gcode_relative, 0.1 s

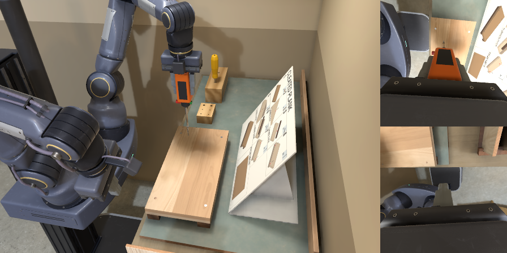R 319 -291 260, 0 31 -95, 0 -95 -31, 0. L 377 111 273, 0 0 -100, 100 0 0, 42. Base. Camera 617 -713 798, -21 76 -61, 97 23 -6

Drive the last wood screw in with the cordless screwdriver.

T1 G91 G1 X0.0 Y0.0 Z0.0 A0.0 B0.0 C0.0 S1.2
T2 G91 G1 X-3.9 Y-24.9 Z0.9 A0.0 B0.0 C0.0 S31.9
